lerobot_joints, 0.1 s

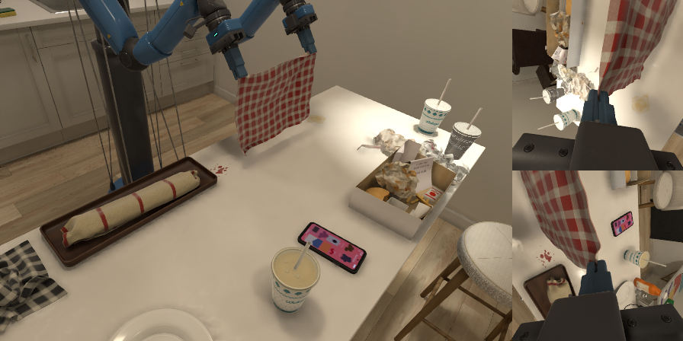R joints -24 28 111 -15 -103 -74, 623 -41 1215, 63 -1 -78, 78 -1 63, 2. L joints 8 24 118 6 -103 -95, 623 271 1216, 64 -1 -77, -77 0 -64, 3. Torso joints 809. Base. Camera 1194 -635 1560, -49 61 -63, 73 68 9
{"right_j1.pos": -23.6, "right_j2.pos": 28.3, "right_j3.pos": 111.1, "right_j4.pos": -15.3, "right_j5.pos": -102.6, "right_j6.pos": -74.1, "right_grip.pos": 2, "left_j1.pos": 8.1, "left_j2.pos": 24.4, "left_j3.pos": 118.4, "left_j4.pos": 5.7, "left_j5.pos": -103.4, "left_j6.pos": -94.9, "left_grip.pos": 3, "t1.pos": 808.9, "forward.pos": 0.0, "left.pos": 0.0, "turn_left.pos": 0.0}

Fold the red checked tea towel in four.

{"right_j1.pos": -23.6, "right_j2.pos": 28.3, "right_j3.pos": 111.2, "right_j4.pos": -15.3, "right_j5.pos": -102.6, "right_j6.pos": -74.1, "right_grip.pos": 4, "left_j1.pos": 8.1, "left_j2.pos": 24.4, "left_j3.pos": 118.4, "left_j4.pos": 5.7, "left_j5.pos": -103.4, "left_j6.pos": -94.9, "left_grip.pos": 4, "t1.pos": 808.9, "forward.pos": 0.2, "left.pos": 0.0, "turn_left.pos": 0.0}
